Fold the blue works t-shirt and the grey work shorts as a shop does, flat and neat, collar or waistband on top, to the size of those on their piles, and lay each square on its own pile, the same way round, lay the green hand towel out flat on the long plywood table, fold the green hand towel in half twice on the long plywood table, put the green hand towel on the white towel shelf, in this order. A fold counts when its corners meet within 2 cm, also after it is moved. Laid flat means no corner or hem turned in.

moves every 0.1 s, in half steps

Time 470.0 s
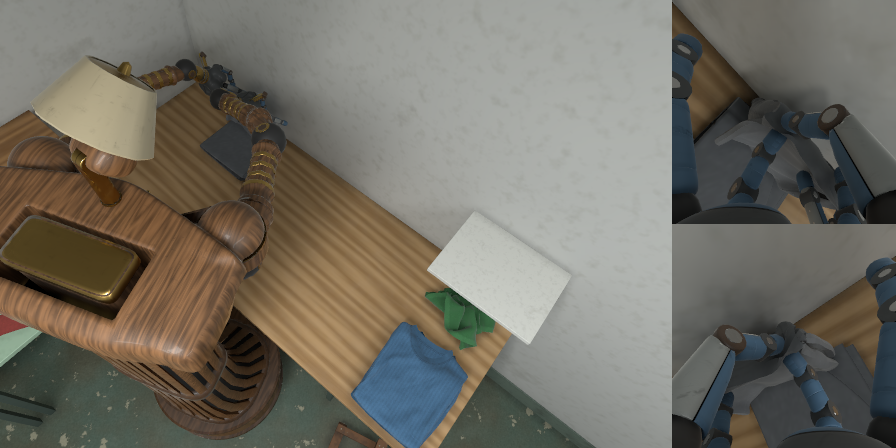C561 R440874593546575548465565433002t500488675i615500677m501510672r384500677e461780478 L403874629546574548535435567000t500509675i615500677m498489672r384500677e312792512

hold
hold
L500496496
hold
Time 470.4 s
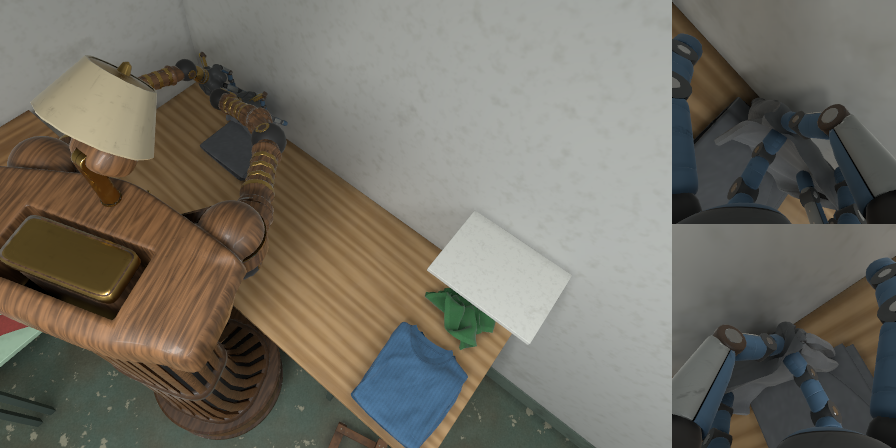C561 R440874593546575548465565433002t500488675i615500677m501510672r384500677e461780478 L403874629546574548535435567000t500509675i615500677m498489672r384500677e312792512

hold
hold
hold
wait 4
R500498491501500498500 L499498493
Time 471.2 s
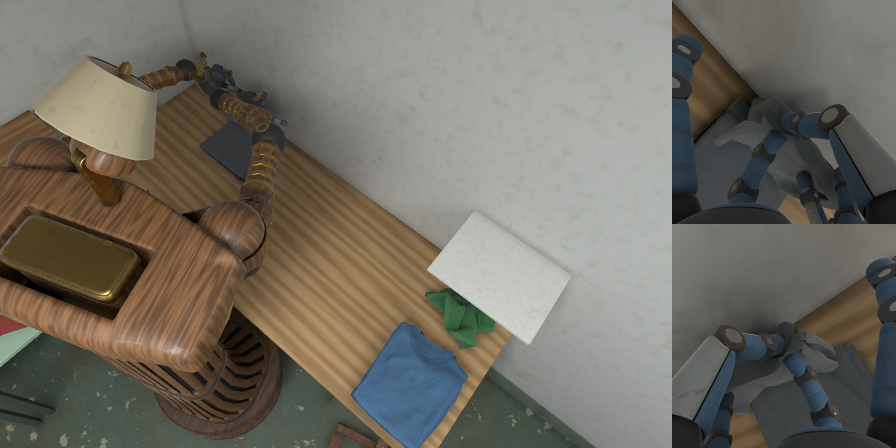C561 R440874593546575548465565433002t500488675i615500677m501510672r384500677e461780478 L403874629546574548535435567000t500509675i615500677m498489672r384500677e312792512

R499502487 L494500489
R494506480 L490504483
R492508474503498499500 L487508475503498499500
R487512466 L483512464
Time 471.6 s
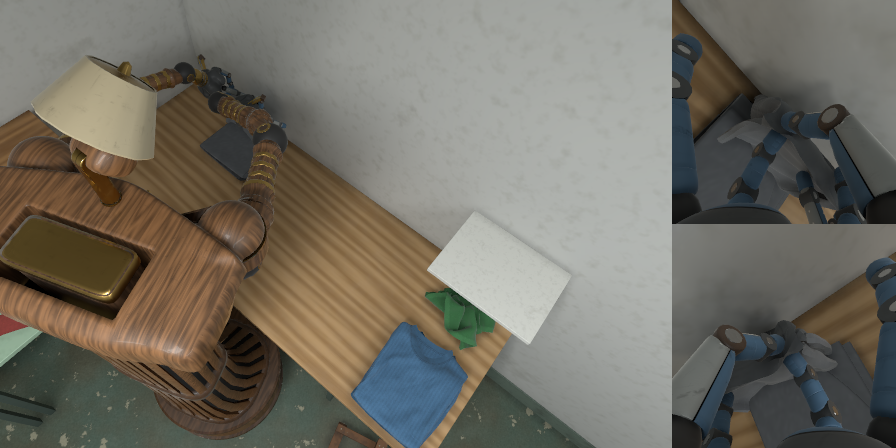C561 R439876590546574549466566433002t500488675i615500677m501510672r384500677e462781477 L401876626546574549535434567000t500509675i615500677m497489672r384500677e308793511

R484514458503498499500 L477514457501496498500
R483516455501498498500 L476514455502496496500
R484514456501496498500 L477514453
R483512455 L477512453503498499500
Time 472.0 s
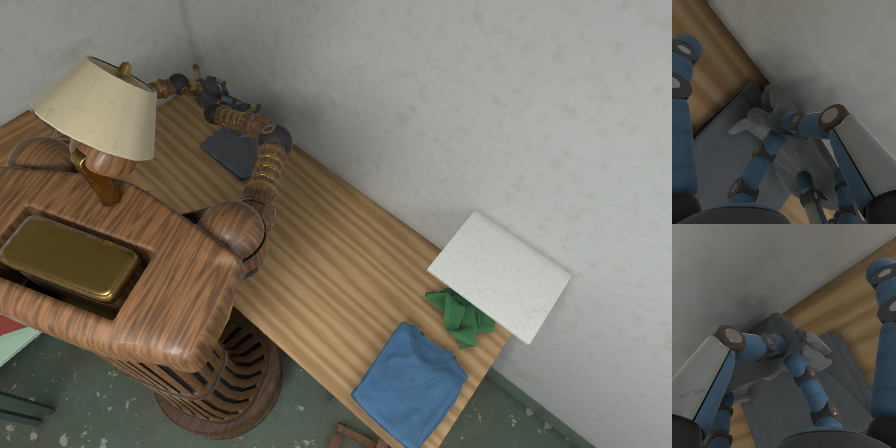C561 R435879582546573551468567433002t500488675i615500677m501510672r384500677e467781477 L396879617546573551532433567000t500509675i615500677m497489672r384500677e298796506

R484510458501498498500 L477510453502496501500e467512481
R486508463501498498500 L478508460500496500500
R489506469500498500500 L483504469
R494504478 L491504476
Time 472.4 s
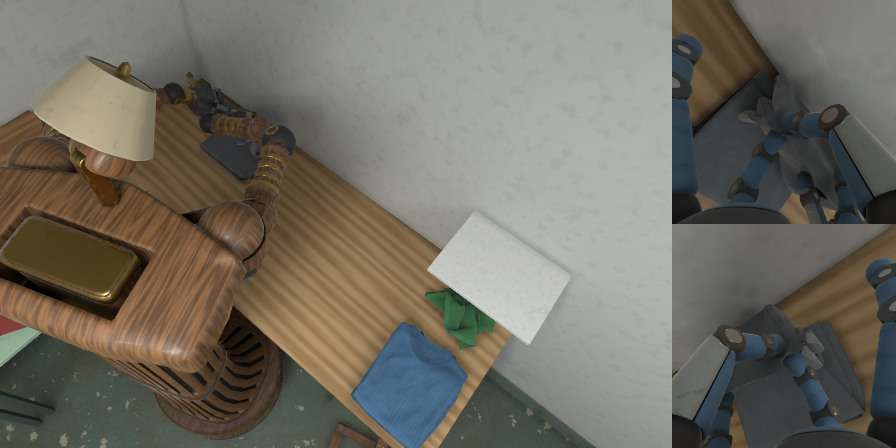C561 R431882575545572553470568433002t500488675i615500677m501510672r384500677e469781476 L392881609545572552530432567000t500509675i615500677m498489672r384500677e290799501

R498502484 L496502485
L497500492500498500500
hold
hold
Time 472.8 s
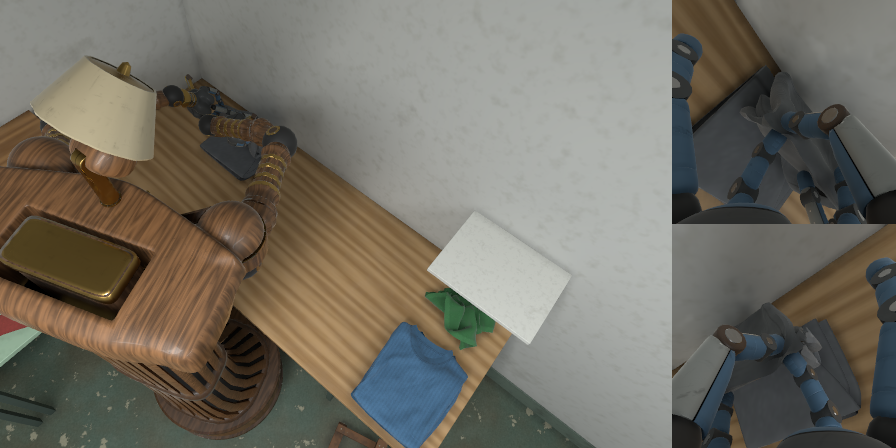C561 R431882574545572552469568433002t500488675i615500677m501510672r384500677e469782476 L391882608545572553530432567000t500509675i615500677m498489672r384500677e288800500

hold
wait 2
R500500491 L496500494
R495504487501500498500 L492504488
R489510480501498498500 L487510481
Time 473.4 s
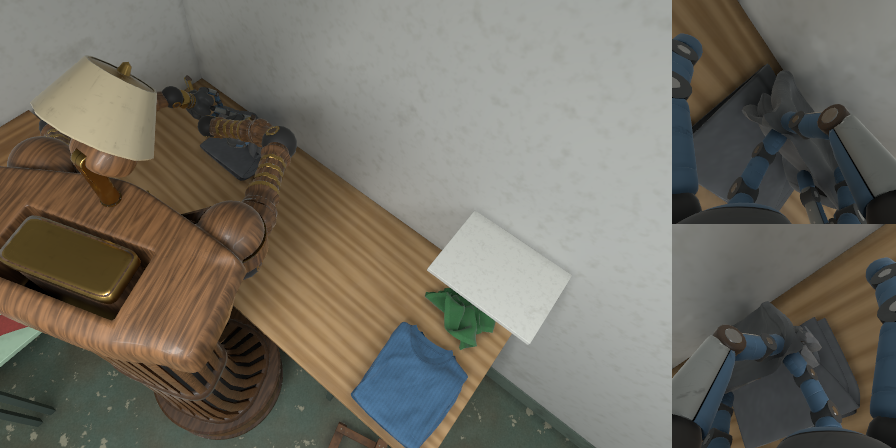C561 R430883572545572553470568433002t500488675i615500677m501510672r384500677e469782476 L390883606545572553530432567000t500509675i615500677m498489672r384500677e287800499

R483514473 L483514475503500499500
R480522465 L476522465503498499500
R476530459503498499500 L471530461
R475534458e476518500 L470534459501498498500
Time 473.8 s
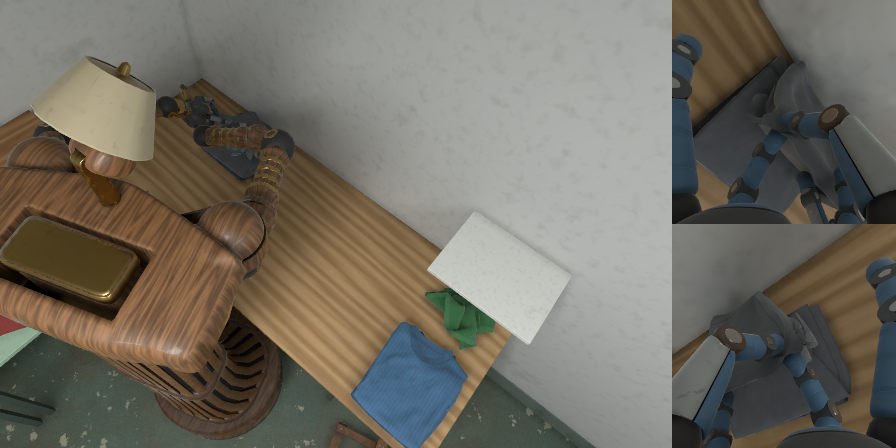C561 R425889566545571554471569433002t500488675i615500677m501510672r384500677e468785476 L385889599545571554529431567000t500509675i615500677m497489672r384500677e282806493

R476536461e472522499 L471534461
R476538465501498498500 L472540464503498499500
R478544466 L476542465
R481544468 L475544467e492526474
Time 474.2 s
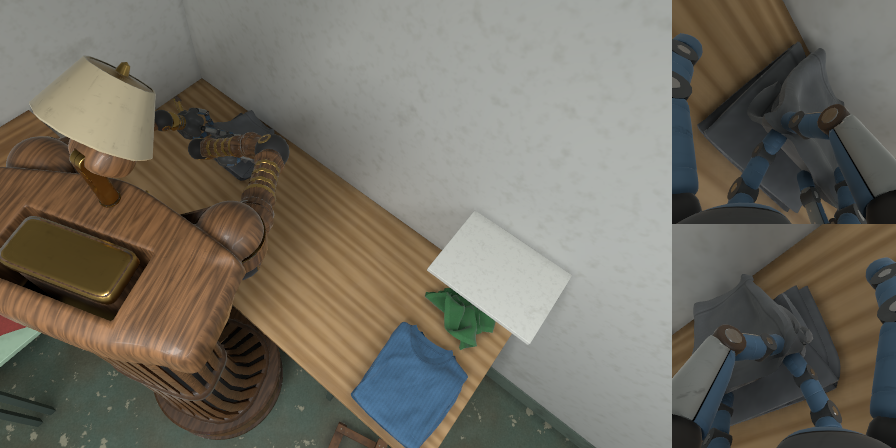C561 R420898559545570555472569433002t500488675i615500677m501510672r384500677e463790475 L380898592545570555527430566000t500509675i615500677m498489672r384500677e278814484

R481546470503498499500 L476546470500498500500e493524475
R480548471 L477546472e496528474
R481548470 L477546472503498499500e498528475
R484540476 L482540477e500520480
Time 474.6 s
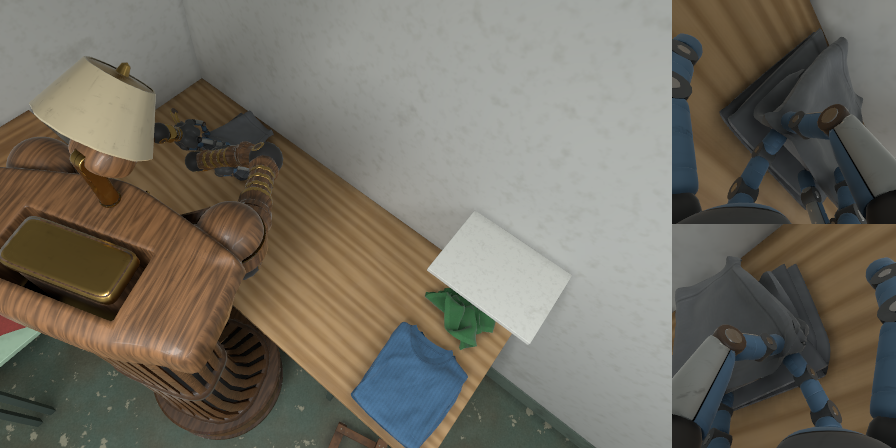C561 R415909554545570556473570434002t500488675i615500677m501510672r384500677e458797473 L375909586545569556526429566000t500509675i615500677m498489672r384500677e276820477

R487532479 L486530483e503514488
R491520485 L490520487
R495512487 L493512490
hold
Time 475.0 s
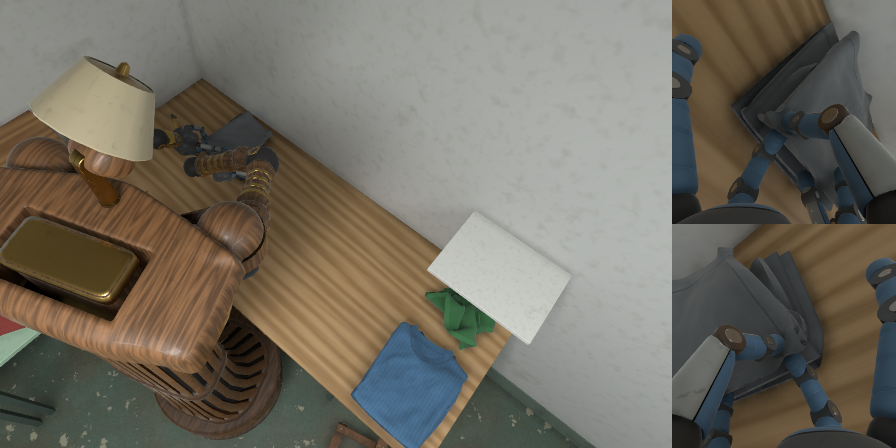C561 R414913552545569556474570434002t500488675i615500677m501510672r384500677e455801471 L373913584545569556526429566000t500509675i615500677m498489672r384500677e275823474

hold
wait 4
R499502493 L496500498
R497506492 L493504495
R498506490 L493504495
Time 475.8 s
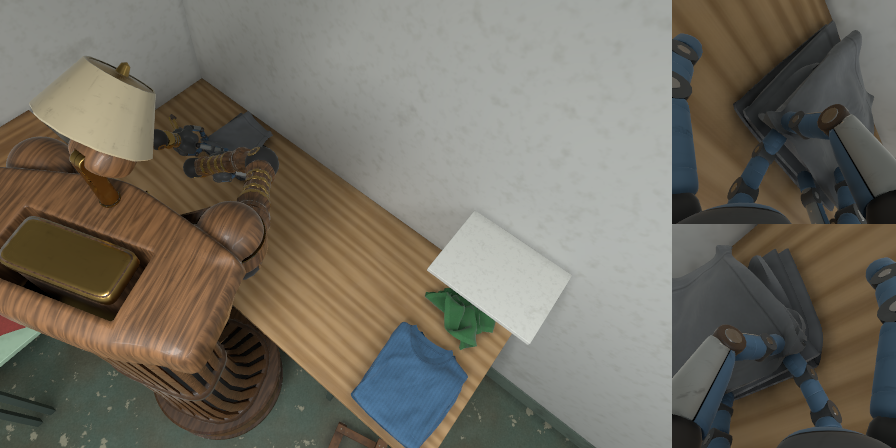C561 R413914551545570556473570434002t500488675i615500677m501510672r384500677e454801471 L373914584545569556526429566000t500509675i615500677m498489672r384500677e275823473

R498504490 L493504495
R498506490 L492506494
R498506490 L491504496
hold
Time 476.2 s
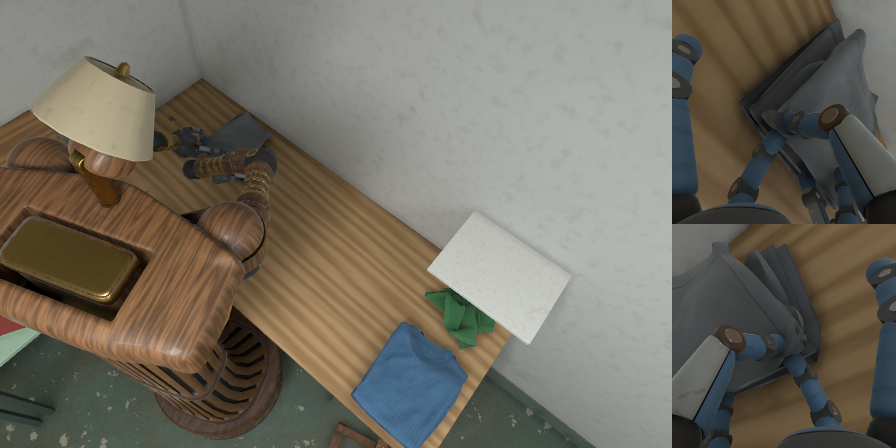C561 R412915550545570556474570434002t500488675i615500677m501510672r384500677e454802471 L371915583545569556526429566000t500509675i615500677m497489672r384500677e275824472

hold
R502500495 L498498499
hold
Rt500521485m499474480 Lm503527479
Rt500512491i508500496m499485488r492500496 Lt500488490i508500496m503517488r493500497
Rt500493500i520500489m499506501r483500491 Lt500507499i519500490m503497500r480500489
Rt500480504i520500488m499522507r477500486 Lt500521503i522500487m503481506r478500486
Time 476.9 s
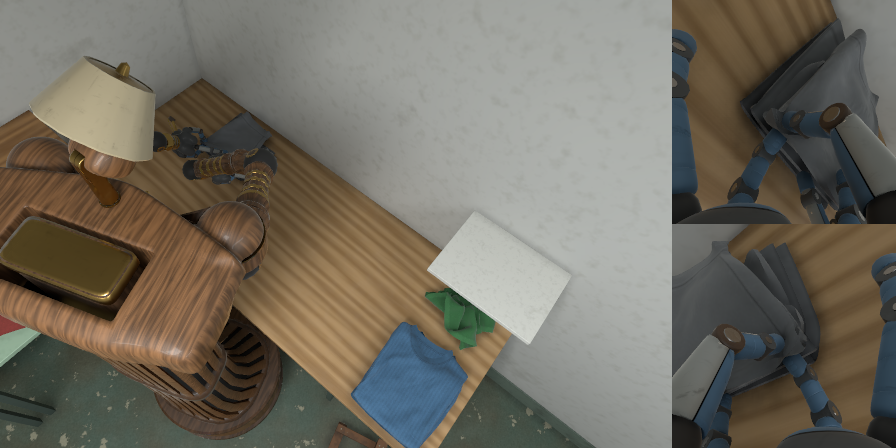C561 R412915550545570556474570434006t500486674i624500673m500511671r376500673e454803471 L371916583545569556526429566003t500512675i624500673m498490672r376500673e275824472

Rt500479505i516500489m500525508r483500489 Lt500522504i516500489m503477507r478500484
Rt500485504i514500490m501520506r487500490 Lt500516504i511500491m501479507
Rt500495501m501508502r491500493 Lt500505501i509500492m500492502r493500494
Rt500500499i506500495m500501500 Lm500499500
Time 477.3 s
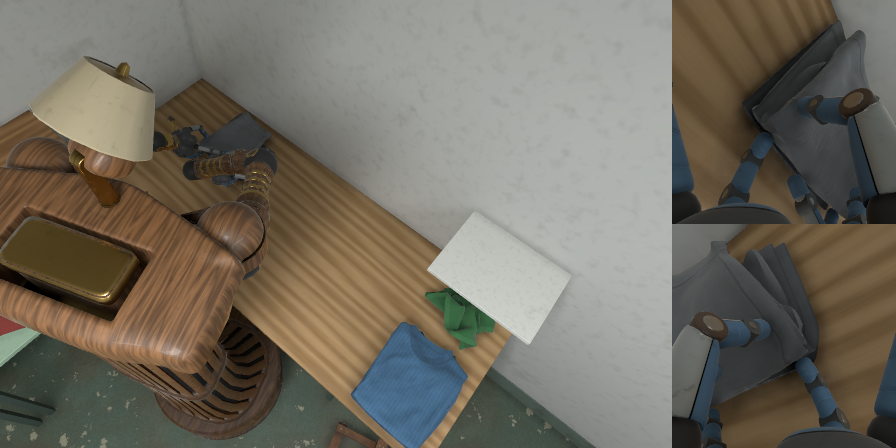C561 R412916550545570556474570434050t500465679i644500659m500535679r356500659e454803471 L371915583545569556526429566047t500533679i642500660m500466679r355500658e275824472

Lt500499500
Rt500501500 L502498496
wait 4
L502496496
R497492492 L497492492
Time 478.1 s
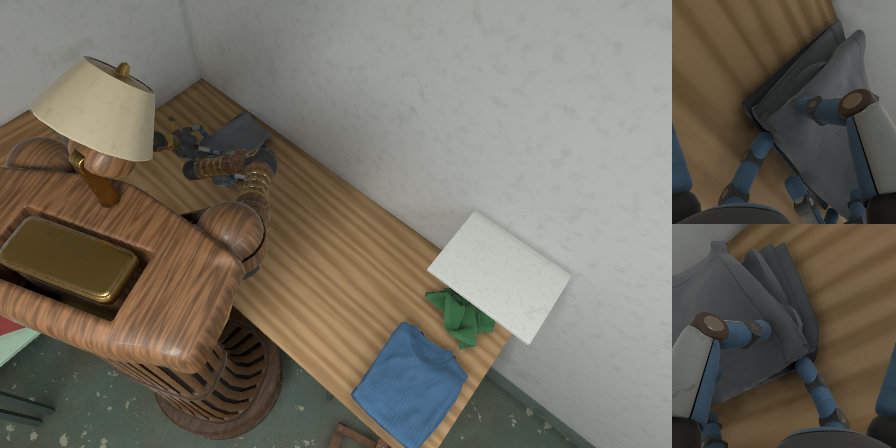C561 R412916550545570556473570434048t500466679i646500657m500534679r354500657e454803471 L371915583545569556526429566045t500532679i646500657m500468679r354500657e275824472

R490486487 L493486486
R485474478 L486476477
R481462470 L478462471497500501500
R485442465492502508500 L470442478492502508500e461438520
